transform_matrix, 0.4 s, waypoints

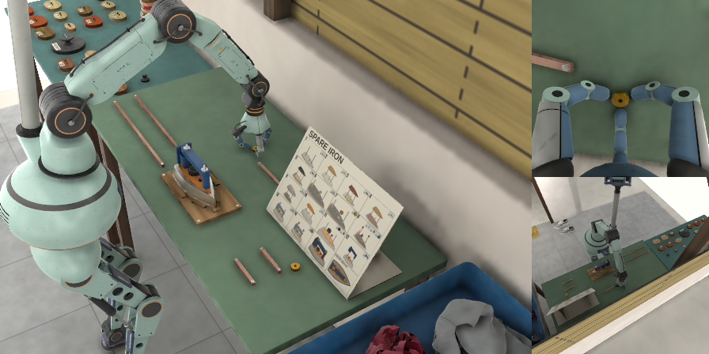R 532 -44 5, 0 0 -100, 24 97 0, 35, tips 0 -25 132, 22 13 133, -22 13 133. Base. Camera -293 -1497 1246, 40 67 -63, 86 -51 0
matrix: -0.970 0.244 0.002 0.532 0.244 0.970 0.000 -0.044 -0.002 0.001 -1.000 0.005; gripper: 0.035; thumb: 0.000 -0.025 0.132; index: 0.022 0.013 0.133; middle: -0.022 0.013 0.133
base: 0.000 0.000 0.000

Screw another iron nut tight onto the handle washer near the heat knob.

matrix: -0.970 0.244 0.003 0.531 0.244 0.970 0.000 -0.044 -0.003 0.001 -1.000 0.001; gripper: 0.025; thumb: 0.000 -0.019 0.132; index: 0.018 0.010 0.133; middle: -0.017 0.010 0.133
